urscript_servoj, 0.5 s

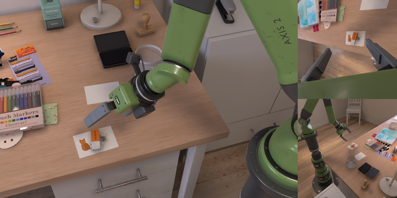R joints -47 33 141 -3 -35 51, 252 303 137, 32 49 -81, 36 -85 -38, 104. Camera -241 394 759, 62 -23 -75, -32 -95 3
servoj([-0.8155, 0.5692, 2.4663, -0.0492, -0.6105, 0.8913])
rq_move(0)

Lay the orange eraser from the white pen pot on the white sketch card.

halt
